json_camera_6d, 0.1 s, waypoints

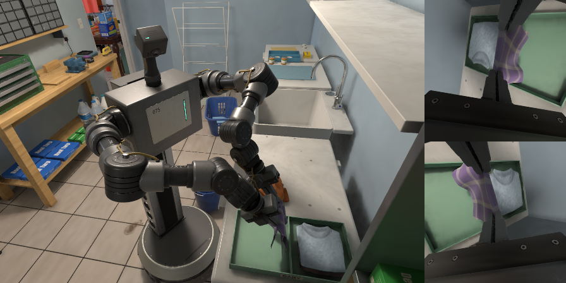R 203 256 798, 63 58 52, 78 -40 -49, 3. L 220 203 869, 55 81 19, -77 40 49, 2. Base. Camera 1713, -4 -81 -58
{"right": {"position": [0.203, 0.256, 0.798], "rotation": [0.072, -0.712, 0.698, 0.775, -0.400, -0.488], "gripper": 0.003}, "left": {"position": [0.220, 0.203, 0.869], "rotation": [-0.322, 0.419, -0.849, -0.773, 0.401, 0.492], "gripper": 0.002}, "base": [0.000, 0.000, 0.000]}

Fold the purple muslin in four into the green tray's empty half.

{"right": {"position": [0.207, 0.261, 0.794], "rotation": [0.070, -0.712, 0.699, 0.744, -0.429, -0.512], "gripper": 0.004}, "left": {"position": [0.224, 0.208, 0.867], "rotation": [-0.328, 0.421, -0.846, -0.746, 0.434, 0.505], "gripper": 0.000}, "base": [0.000, 0.000, -0.001]}
